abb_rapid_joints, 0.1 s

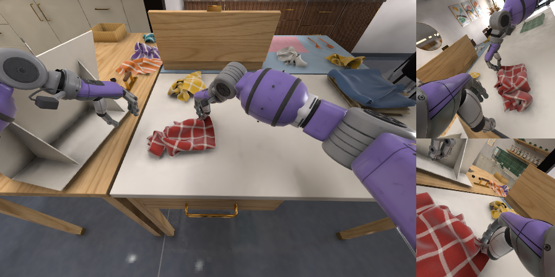R joints 98 20 -74 77 55 -56 22, 634 18 840, 2 2 -100, 82 57 3, 0, tips 16 44 122, 22 57 125, 4 54 124, -12 52 122. L joints 82 65 -46 103 88 -61 -16, 539 249 923, 6 -6 -100, -71 70 -8, 47, tips 15 -16 124, 21 -78 125, 4 -78 125, -13 -78 122. Torso joints 375. Base. Head 0 50. Camera 180 0 1249, 64 0 -77, 0 -100 0
T_ROB_R: MoveAbsJ [98.5,20.0,-74.4,76.8,54.6,-56.1,22.3], vmax, fine, tool0;
T_ROB_R: g_MoveTo 0.0;
T_ROB_R: Set_thumb [16.2,43.8,121.8];
T_ROB_R: Set_index [21.6,56.7,124.8];
T_ROB_R: Set_middle [4.2,53.9,124.0];
T_ROB_R: Set_ring [-12.4,52.4,121.5];
T_ROB_L: MoveAbsJ [81.6,64.9,-45.6,103.2,87.7,-60.9,-15.9], vmax, fine, tool0;
T_ROB_L: g_MoveTo 46.6;
T_ROB_L: Set_thumb [14.6,-16.2,123.9];
T_ROB_L: Set_index [21.4,-78.2,125.4];
T_ROB_L: Set_middle [3.9,-77.5,125.1];
T_ROB_L: Set_ring [-12.6,-78.1,121.7];
Set_torso [374.7];
Set_base [0.0,0.0,0.0];
Set_head [-0.1,50.0];

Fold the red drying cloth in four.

T_ROB_R: MoveAbsJ [99.9,21.1,-73.5,79.4,54.5,-58.5,24.0], vmax, fine, tool0;
T_ROB_R: Set_thumb [16.8,53.1,118.2];
T_ROB_R: Set_index [20.6,47.8,121.7];
T_ROB_R: Set_middle [4.2,51.9,123.0];
T_ROB_R: Set_ring [-12.4,52.3,121.5];
T_ROB_L: g_MoveTo 46.8;
T_ROB_L: Set_thumb [14.7,-16.1,123.9];
T_ROB_L: Set_index [20.9,-78.5,125.6];
T_ROB_L: Set_middle [3.9,-77.7,125.1];
T_ROB_L: Set_ring [-12.6,-78.3,121.7];
Set_head [0.0,49.8];
